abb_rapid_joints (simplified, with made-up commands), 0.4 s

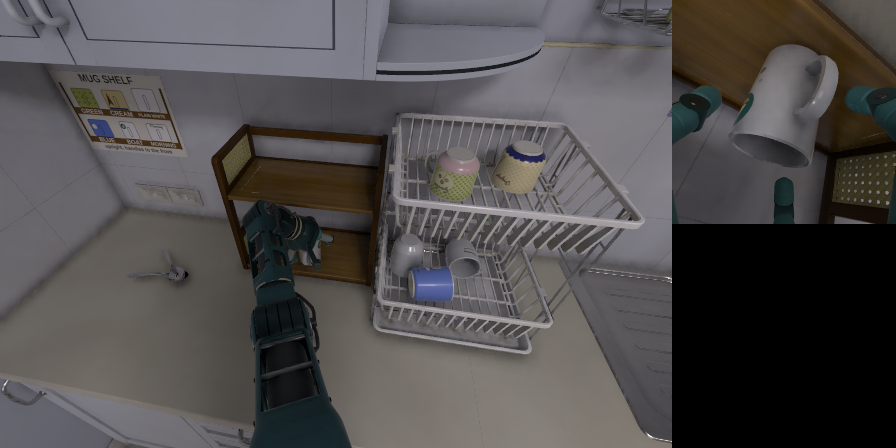R joints -15 54 47 -48 -86 -60, 743 69 105, 56 -3 -83, 9 100 2, 106, tips 0 -62 152, 53 30 153, -53 30 153. Torso joints 672. Base. Head -1 41. Camera 114 -2 725, 75 -2 -66, -2 -100 0
MoveAbsJ [-15.2,53.6,47.4,-47.7,-86.5,-60.2], v10, fine, tool0;
g_MoveTo 105.5;
Set_thumb [0.0,-61.6,152.4];
Set_index [52.6,30.4,152.7];
Set_middle [-52.7,30.4,152.9];
Set_torso [672.4];
Set_base [0.0,0.0,0.0];
Set_head [-1.3,41.4];

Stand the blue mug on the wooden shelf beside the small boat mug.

MoveAbsJ [-16.6,44.5,69.8,-51.3,-93.0,-68.0], v300, fine, tool0;
g_MoveTo 123.3;
Set_thumb [0.0,-70.3,152.3];
Set_index [61.0,34.7,152.5];
Set_middle [-60.2,34.8,152.7];
